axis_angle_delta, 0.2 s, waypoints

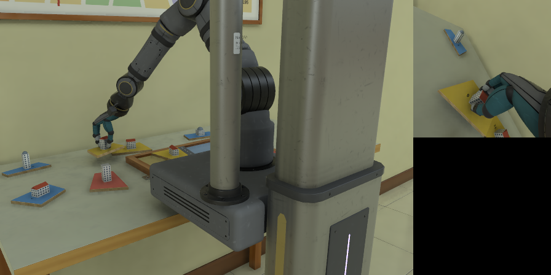R 535 146 55, 0 -1 -100, 90 43 -1, 17, tips 13 24 104, 17 54 106, 4 54 106. Base. Camera -530 552 378, 77 -58 -27, -60 -80 0

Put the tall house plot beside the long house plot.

position: -1.6 -2.3 0.1; rotation: 0.02 0.01 1.00 12.5; gripper: 0.2; thumb: -0.1 0.5 -0.1; index: 0.0 -0.4 -0.1; middle: 0.0 -0.2 -0.1
base: 0.0 0.0 0.0
